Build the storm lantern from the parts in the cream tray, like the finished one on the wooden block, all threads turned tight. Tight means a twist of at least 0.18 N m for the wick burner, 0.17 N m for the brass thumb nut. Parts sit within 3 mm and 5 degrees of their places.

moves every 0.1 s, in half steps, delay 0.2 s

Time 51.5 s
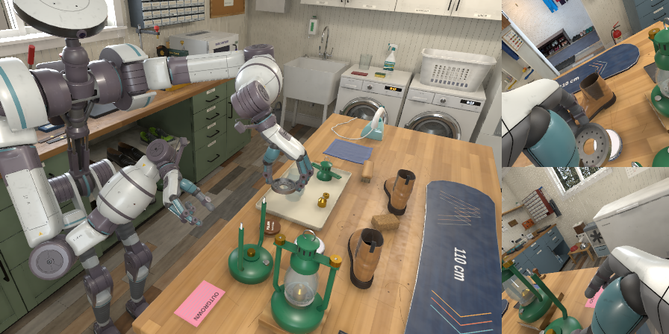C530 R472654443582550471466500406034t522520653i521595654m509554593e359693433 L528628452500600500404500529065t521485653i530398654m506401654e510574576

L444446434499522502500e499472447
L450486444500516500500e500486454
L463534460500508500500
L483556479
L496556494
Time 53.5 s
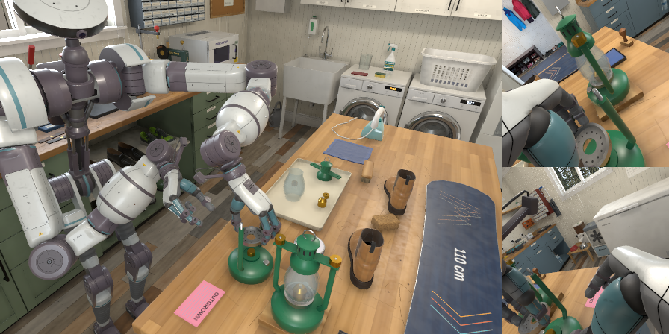C530 R472654443581550471466500406034t522520653i521595654m509554593e359693433 L507658429500600500412500547065t521485653i530398654m505401654e511585553

L500526500
L500514500
hold
hold
hold
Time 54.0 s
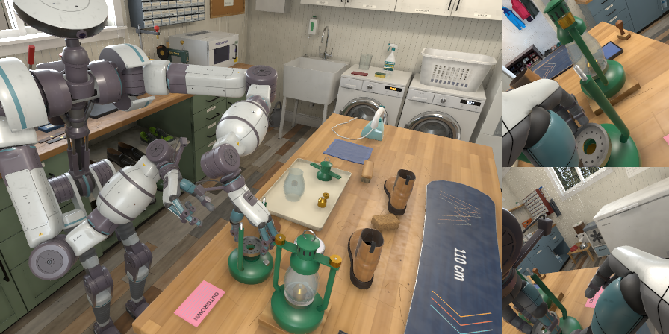C530 R472654443582550471466500406034t522520653i521595654m509554593e359694433 L507668429500600500412500547065t521485653i530398655m505401654e511590552

L501500503
L505502504
L505506504
L503508503
L502510501
L500510500
L500510500
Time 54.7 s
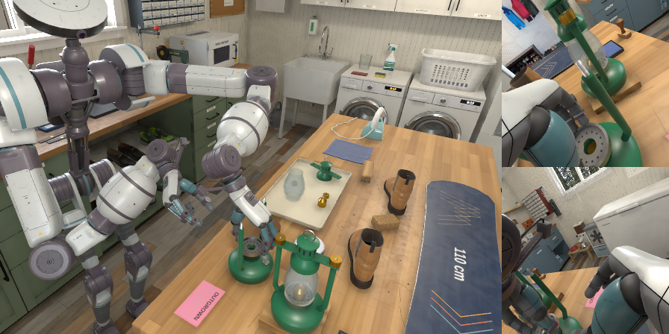C530 R472654443582550471466500406034t522520653i521595654m509554593e359694433 L508668430500600500412500547065t521485653i530398655m505401654e511590553

L500508500
L500506500
L500506500
L500504500
L500506500
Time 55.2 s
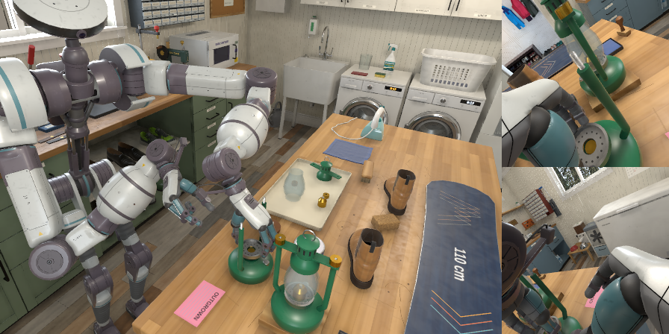C530 R472654443582550471466500406034t522520653i521595654m509554593e359694433 L508671430500600500412500547065t521485653i530398655m505401654e511592553

L500506500
L500510500
L500510500
L500512500
L500508500
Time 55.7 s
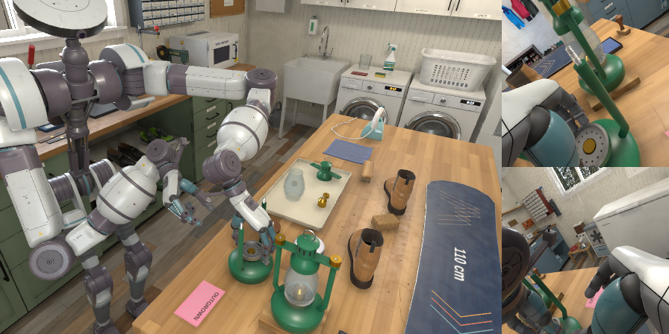C530 R472654443582550471466500406034t522520653i521595654m509554593e359694433 L508673430500600500412500547065t521485653i530398655m505401654e511593553

L500506500
hold
hold
hold
Lt500492500i500505500m501503500
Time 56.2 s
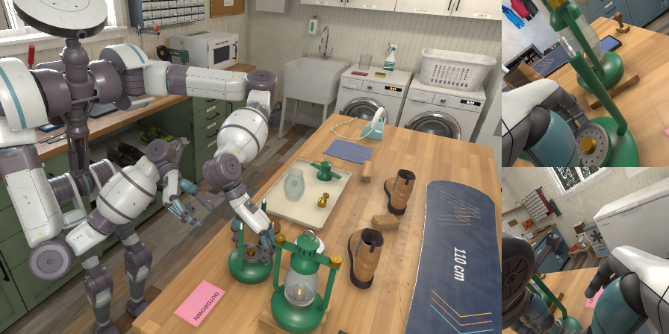C530 R472654443582550471466500406034t522520653i521595654m509554593e359694433 L508675430500600500412500547065t521484653i530398655m505401654e511594552

L500498500t499500500i500501500m500501500
Lt500501500i500499500m500499500
hold
Lt501500500i500498500m500499500
Lt500501500m500499500
Lt500505500i500495500m500494500
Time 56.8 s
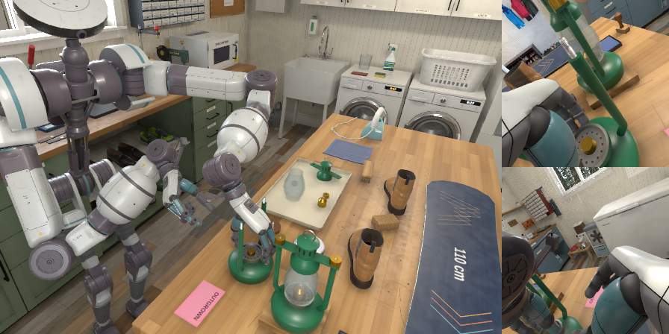C530 R472654443582550471466500406034t522520653i521595654m509554593e359694433 L508675430500600500412500547068t521487653i530397655m505399655e511594552

L500496500t500508500i500493500m500491500e500490500
L500480500t500506500i500495500m500493500
L500460500t501503500i500499500
L500446500
L500436500e500466504
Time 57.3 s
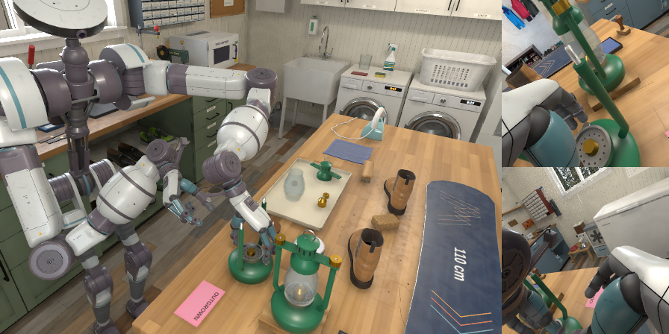C530 R472654443582550471466500406034t522520653i521595654m509554593e359693433 L508672430500600500412500547082t521493653i530390655m505391655e511592553

L500438500e500464504
L498450499e500472504
L498472499
L501488498
hold
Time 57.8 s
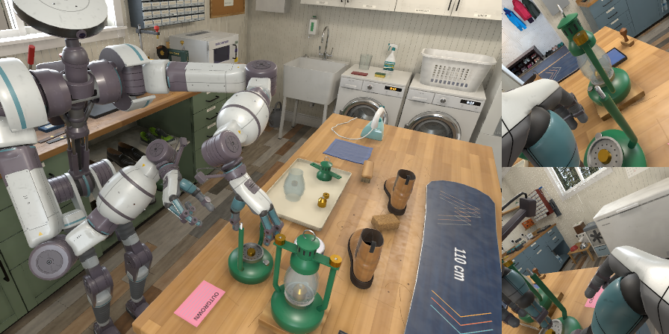C530 R472654443582550471466500406034t522520653i521595654m509554593e359694433 L508657430500600500412500547082t521494653i530391655m505391655e511585554

L500500500
hold
Lt500502500i499497500m500506498
Lt500508501i496490501m501527488
Lt500515500i494488500m502545467
Lt500517499i493484498m502545452
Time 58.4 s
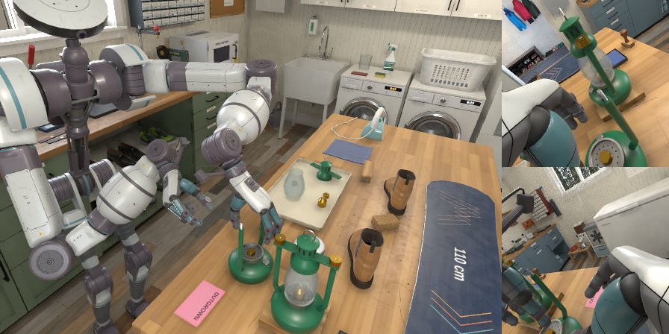C530 R472654443582550471466500406034t522520653i521595654m509554593e359694433 L508657430500600500412500547082t521494653i530390655m505392654e511584554

Lt500512498i497489498m500527455
Lm501511472
Li498498499
Lm501501495
R503502499 L500494500t500498501i498502501
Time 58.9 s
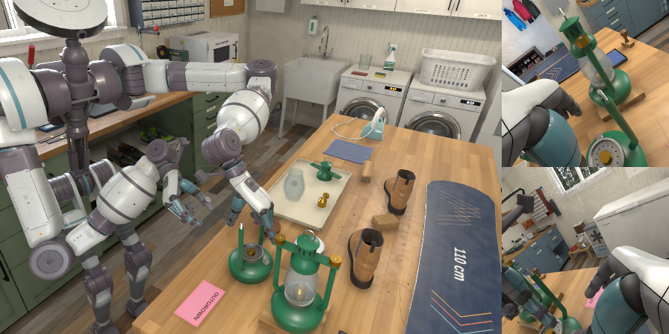C530 R472654443582550471466500406034t522520653i521595654m509554593e359694433 L508657430500600500412500547085t521513652i523371653m508445598e511584554

R518516493 L500468500t500495501i499505501m500500498
R535532485 L502438501t500491501i499508501
R546542480e498498499 L505412504t500489501i500509501e496456514
R548546479e502496496 L512400512500502500500t500489500i500510500e497450523
R551544478e505496498 L528408532500510500500t500492500i500510500e496460550
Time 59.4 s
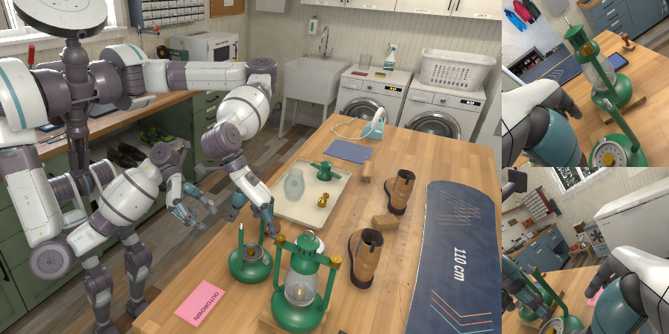C530 R475658441581550471466500406034t522520653i521595654m509554593e359694433 L508650430500600500412500547077t521510653i521378655m509446593e511582555

R551546478e508498501 L546436555502516501500i500510500e496480579
R554542480e513498501 L562472573499522502500t500499498i500510500e496502601
R556540481e516496503 L570508580499526502500t500495500i500511500e492518610
R551538483e516496503 L569534582501528503500t500492500i500511500e488530608
R544532484 L569540578500530500500t500489500i500511500e484532602
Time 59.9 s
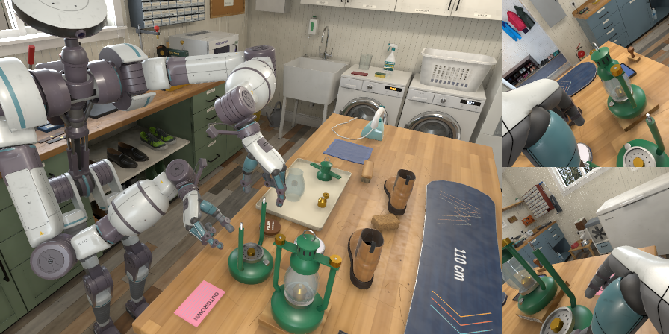C530 R489669435581550471466500406034t522520653i521595654m509554593e361693433 L517631440501600500417501556057t521497653i521394655m509446593e510574570

R529528489 L565544576500532500500t500489500i500505500e481532594
R514522493 L564544578499532502500t500489500i500504500e478526586
R504516500 L566542579499534502500t500496500
R502512501 L566542579498534499500t500499500i501506499m500500499
R499514502 L566546579500534500500i500501500m500500499
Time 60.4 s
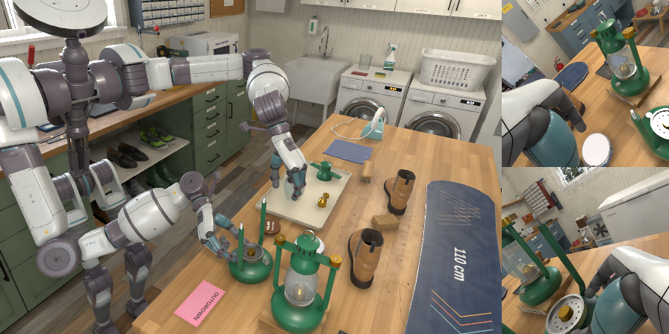C530 R498677432581550471466500406034t522520653i521595654m509554593e364692434 L534641461500600501436500577037t521483653i521406655m509446593e506582596

R497518501t498500500 L566546579499534502500t500496500m499500500
R497522501 L570544576499534502500t500495500m500500501e483516540
R497524501i497500500 L570544576500534500500t500499500e487514529
Rt496501500i497500500 L570544576500532500500t500497500e491518520
R500522500t496505500i497497500m500500499 L567546577500530500500e494522513
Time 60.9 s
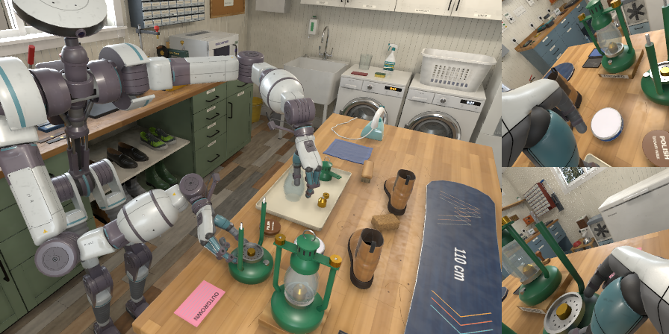C530 R498678432582549471467500406034t525520653i524596655m509554593e363692434 L551653482500600500462500593032t521479653i522408655m508446593e500588611

Rt496508499i498493499m500499496 L567538572500528500500e498518506
Rt496511499i498490499 L563538566500524500500
Rm500500496 L554536556500520500500
Rt495508499i497491499m500500496 L547528547502514501500
Rt495504499i497493499m500500496 L535520535503510499500
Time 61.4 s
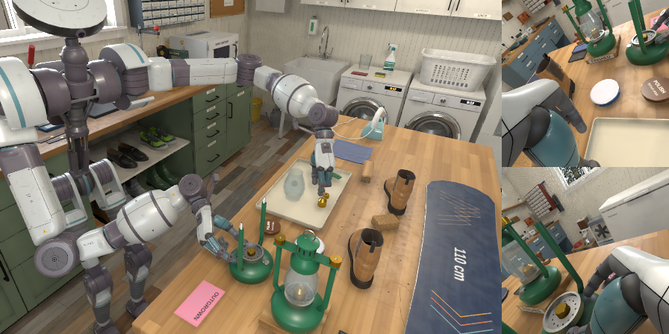C530 R498679433582548470467499406032t527522654i525597655m509554590e363693434 L568664502500600499488501599029t522477653i522408655m509446593e499593614

Rt495501499i497494499m500500496 L526514525501508498500
Rt495500499i497496499m500500496 L516510513
Rt495499500m500501498
Ri497498500m500501501
Rm500500503
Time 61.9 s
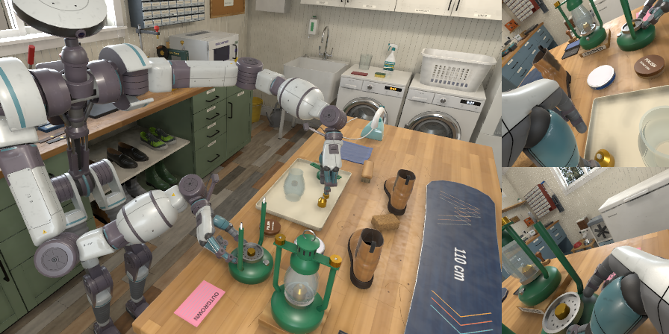C530 R498679432582548470466499406030t527524653i525596655m509554584e363693434 L576669511500600499497501600029t522477653i522408655m509446593e499596613

Rt495498500m500500504 L503500499
Rm500500504
Ri497499500 L504502500
Rm500500502 L505504498
Rt494498500m500500502
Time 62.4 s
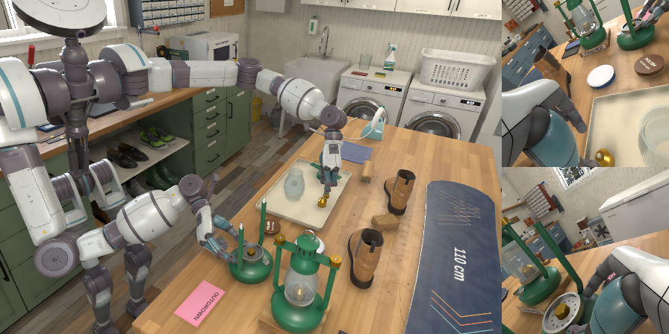C530 R498679432582548470466499406030t527524653i525596655m509554587e363693434 L576668511500600500497500600029t522477653i522408655m509446593e499596613

L505502498
hold
Rm500500501
L503516499t500497500i500503500
Rm500500501 L503540499i501505499m500500499
L503558499t500499500i500502500m499500500e504510491
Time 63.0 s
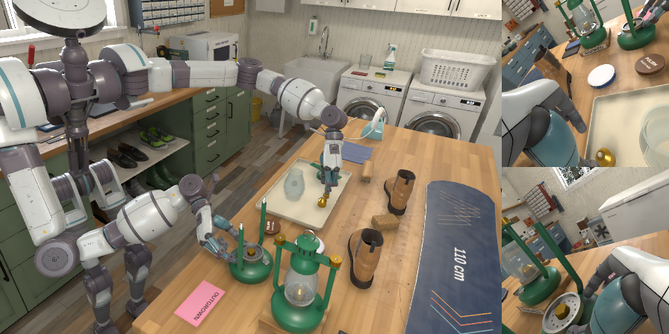C530 R498679432582548470466499406031t527523653i525596655m509554590e363693434 L576668511500600500497500600029t522477653i522408655m509446593e500596612

L503564497t500499500i500502500m499500500
L503554497t500499500i500499500m500500501
L503544499
L502528501
hold
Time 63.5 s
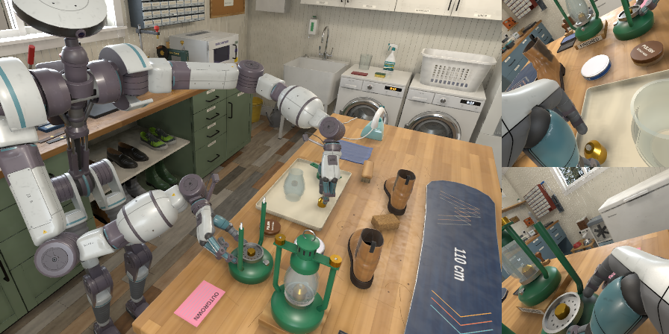C530 R498679432582548470466499406031t527523653i525596655m509554591e363693434 L576681511500600500497500600025t522474653i522411655m508446593e500599610

Lm500500499
hold
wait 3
L503504497
L503506497
hold
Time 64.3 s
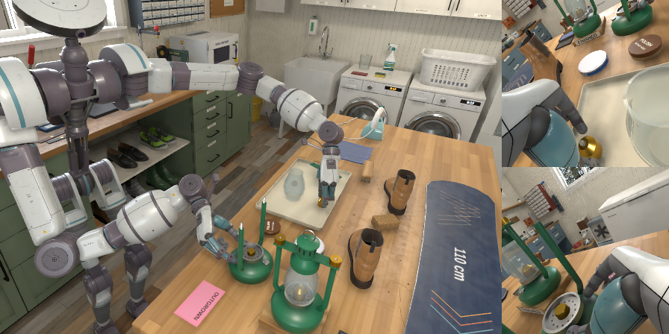C530 R498679432582548470466499406031t527523653i525596655m509554591e363693434 L576684511501600500497500600025t522474653i522411654m509446593e500600610

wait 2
Lt500496500i500502500
Lt499495500i500504500
Lt499495500
Lt499495500i500504500
Lt500495500i500504500
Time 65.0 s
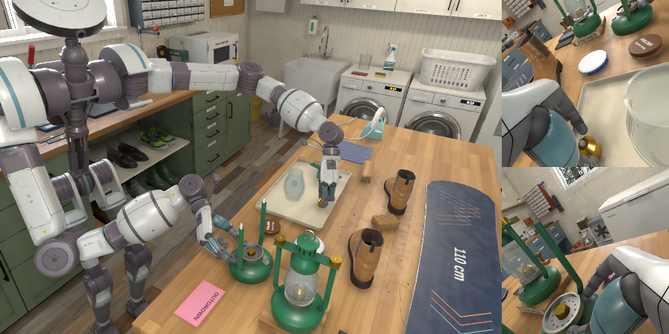C530 R498679432582548470466499406031t527523653i525596655m509554591e363693434 L576684511501600500497500600020t521470653i523413654m509446593e500600610

Lt500495500i500504500
Lt501500500i500501500
Lt501496499i501504499
Lt501491497i501508498m500500496
Lt501487496i502512497
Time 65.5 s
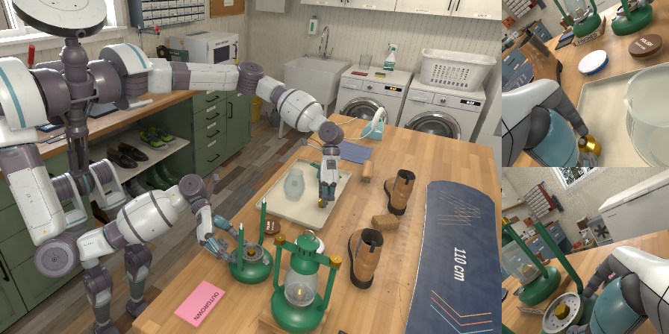C530 R498679432582548470466499406031t527523653i525596655m509554591e363693434 L576684511501600500497500600015t521466654i523416655m509446592e500600610

Lm500500496
Li502512497m500500496
Lm500500496
Lt501489498m500500496
Lm500500496
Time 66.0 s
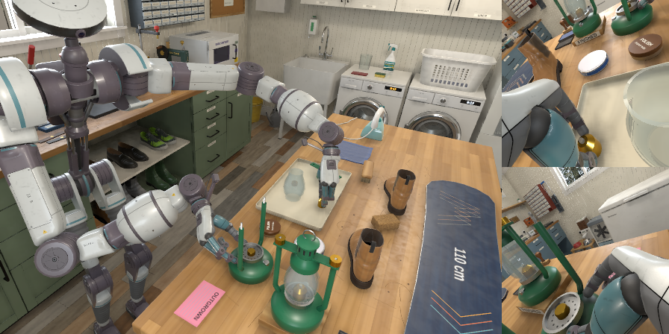C530 R498679432582548470466499406031t527523653i525596655m509554591e363693434 L576684511501600500497500600013t521465652i523417654m509446588e500600610

R503522499 L503486499
R503526499 L503456499m500500496
R501528498 L502424496
L499404493e497464512
L492398483502496501500m500499498
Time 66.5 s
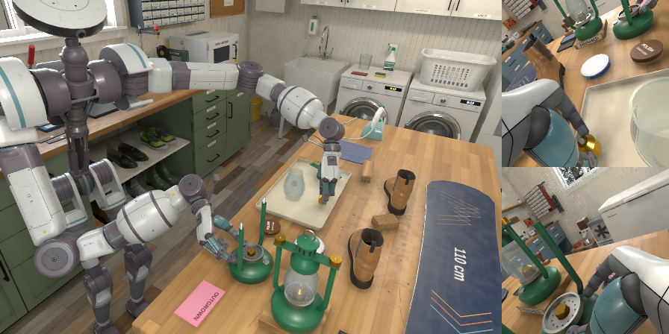C530 R497679432582548470466499406031t527523653i525595655m509554591e363693434 L576678511501600500497500600013t521465653i523417654m509446581e500599611

R503526497 L482400471501488503500
L468414458501482503500
L458424445500478500500
L449438432500476500500e498474504
L442452423500476500500e502474496
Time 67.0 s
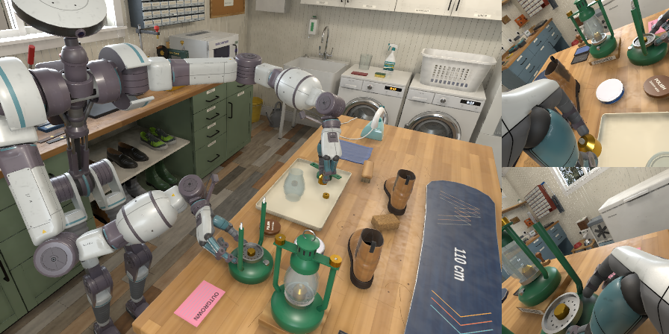C530 R497679432582548470466499406031t527523653i525595655m509554591e362693434 L570653504500600500487500599014t521465653i523417654m509445578e499591614

L437462418500474500500e505478489
L435468418499472502500e508480482
L437468418499470502500
L437470418500470500500
L435470418500470500500
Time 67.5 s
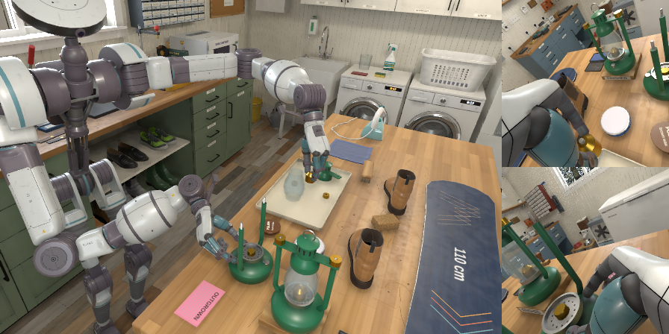C530 R497679432582548470466499406031t527523653i525595655m509554591e362692434 L556641487500600500466500594014t521465653i523417654m509445578e499585613

L437468418500468500500e520474448
L437468418500468500500e522472440
L435468418500470500500e521470431
L436466416500470500500e521470422
L436468416500470500500e519466410
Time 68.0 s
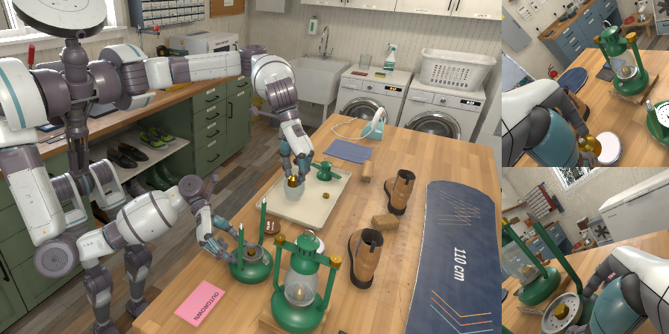C530 R497679432582548470466499406031t528523653i526595655m509554591e363693434 L536632464500600500439500580014t521465653i523417654m509445578e504579600

L435474418500470500500e517468405
L435472418500472500500e512466401
L437490418500474500500e509474393
L439512419500476500500e506484391
L449550432502480501500e505504404
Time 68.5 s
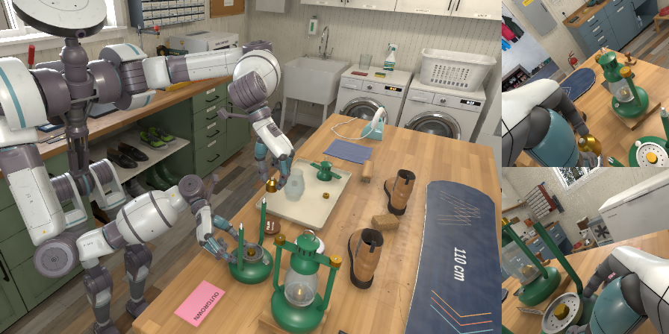C530 R497679432582548470466499406031t527523653i525595655m509554591e363693434 L518623443500600499421501561014t521465653i523417654m509445578e509571577

L466578453500482500500e503520427
L484606476500486500500e504538450
L498610490e506546476
L503604497t503488497e505548489
L503594499e503544493
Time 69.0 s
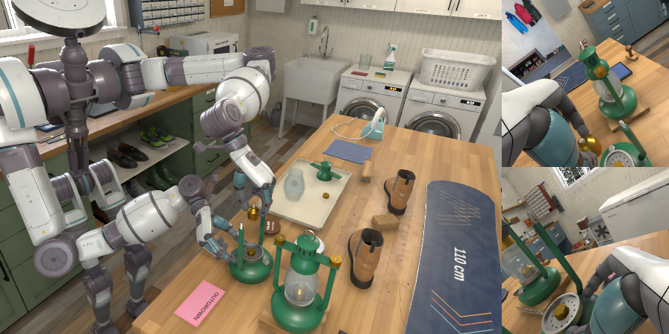C530 R497679432582548470466499406031t527522653i525594655m509554591e363693434 L508637430500600500412500547014t521465653i523417654m509445578e510573556

L503580499e502538494
L503568499e502532494
L503548497
L503534497
L504522500
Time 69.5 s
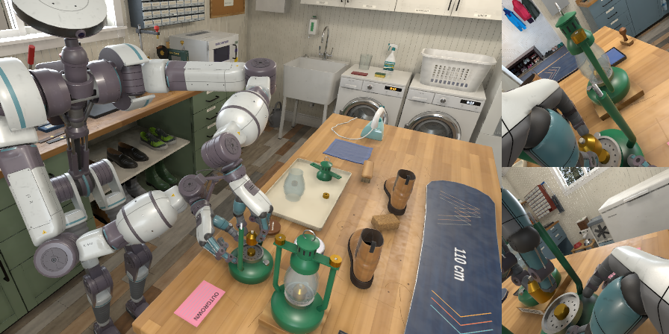C530 R497679432582548470466499406031t527522653i525595655m509554591e363693434 L508661430500600500412501547014t522465653i523417654m509445578e511584553

L504512500
hold
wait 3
L505506498
L505510498t501489497i501512497
L505514498
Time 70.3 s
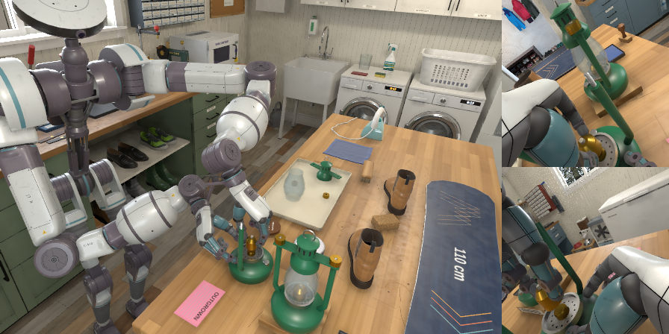C530 R497679432582548470466499406031t527522653i525595655m509554591e363693434 L508664430500600499412501547014t522465653i523417654m509445578e511586553

L503516499
L503516499
L503516497
L505514498
L505512498
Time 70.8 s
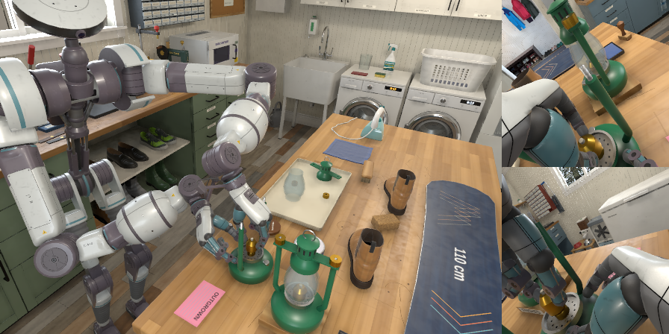C530 R497679432582548470466499406031t527522653i525595655m509554591e363693434 L508667430500600500412501547014t522465653i523417654m509445578e511588553

L503510497
L503510497
L503508499
L503508499
L503508497
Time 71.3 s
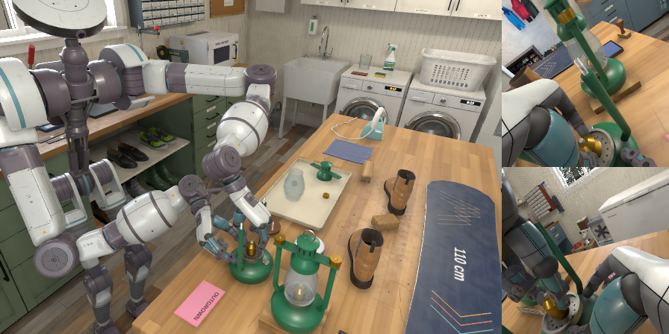C530 R497679432582548470466499406031t527522653i525595655m509554591e363693434 L508669430500600500412501547014t522465653i523417654m509445578e511589552

L503508497
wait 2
Lt501496499i501504499m500500502
Lt500504500i500496500m500500503
Lt500505500i500495500m500500504
hold
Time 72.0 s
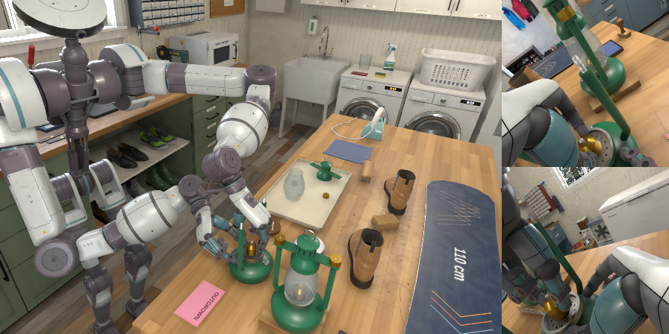C530 R497679432582548470466499406031t527522653i525595655m509554591e363693434 L508670430501600499412501547014t522466653i523417654m509445579e511590553

Lm500500503
hold
Lt500499500i500501500m500500502
Lt500495499i500506499
Lt501489499i501511499m500500501
Lt501486498i502514498m500500501
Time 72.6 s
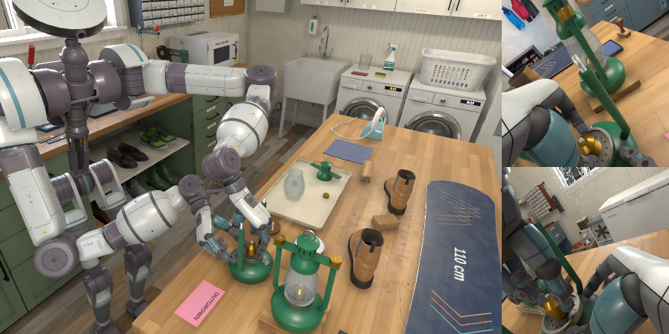C530 R497679432582548470466499406031t527522653i525595655m509554591e363693434 L508670430500600500412501547020t522470653i523413654m509445584e511590552

Lt498488498i502512498
Lt497489497i503512497m500500501
Lt496488497i505512497m500500501
Lt495487498i506513497
Lt495486498i506513497m500500501
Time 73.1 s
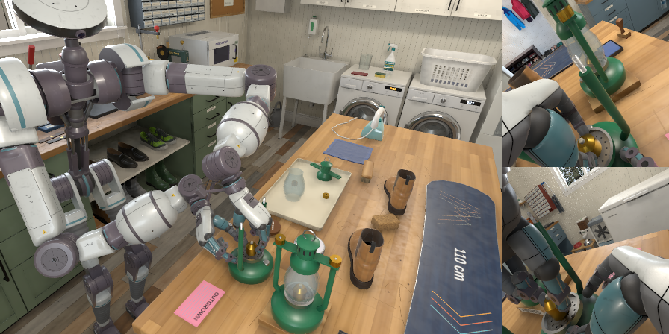C530 R497679432582548470466499406031t527522653i525595655m509554591e363693434 L508670430501600499412501547013t521465653i524417654m509445585e511590552

Lt495485498i505514497
Lt496484498i504515497
Lt498484498i503515497
Lt500484499i501515497
Lt496497500i504503500
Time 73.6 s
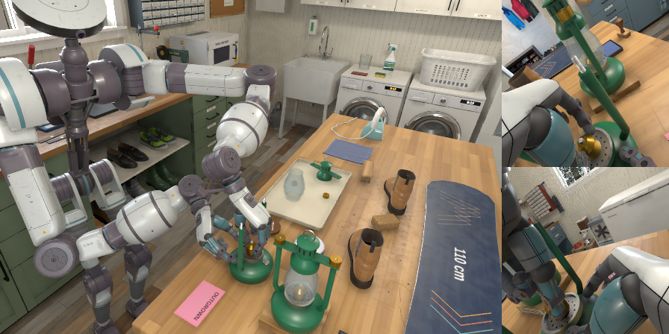C530 R497679432582548470466499406031t527522653i525595655m509554591e363693434 L508670430500600500412501547008t509461653i535421655m509445587e511590552

L507506499t495500500i505499500
Lt496502500i504497500
Lt501505500i499494500
Lt510509500i491491500
Lt518510500i484490500
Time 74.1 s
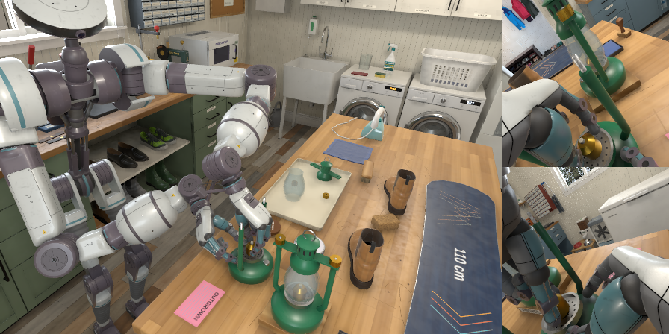C530 R497679432582548470466499406031t527522653i525595655m509554591e363693434 L508670430500600500412501547004t500459653i543423655m509445587e511590552

Lt518508499i483493499
Lt512501499i489500499
Lt506493498i496508498
Lt502487498i500513498
Lt499488498i501513498
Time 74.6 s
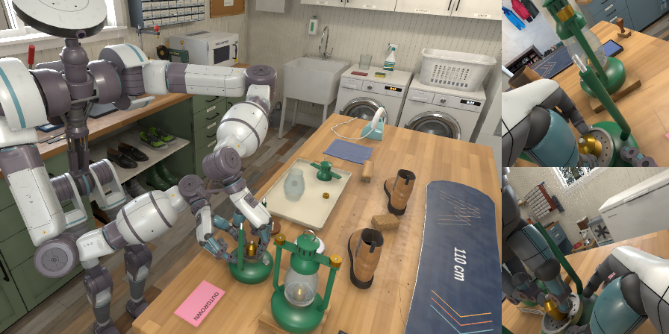C530 R497679432582548470466499406031t527522653i525595655m509554591e363693434 L508670430501600499412501547018t521468653i524414654m509445587e511590553

Lt498489498i502512498
Lt497488498i504512498
Lt496487497i505512497
Lt495486498i506513497
Lt495485498i506514497
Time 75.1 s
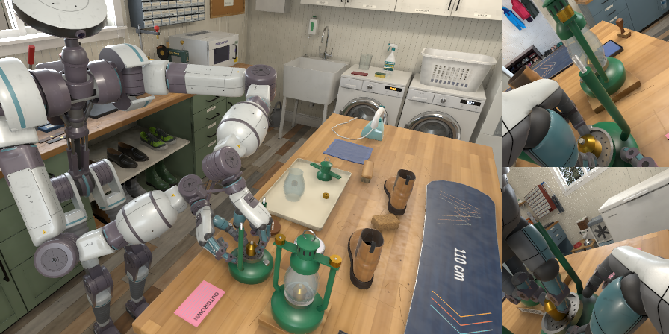C530 R497679432582548470466499406031t527522653i525595655m509554591e363693434 L508670430501600499412501547013t519465653i526418654m509445587e511590553

Lt495484498i505514497
Lt497483498i504515497
Lt499484498i502515497
Lt496495500i504504500
Lt496499500i504500500
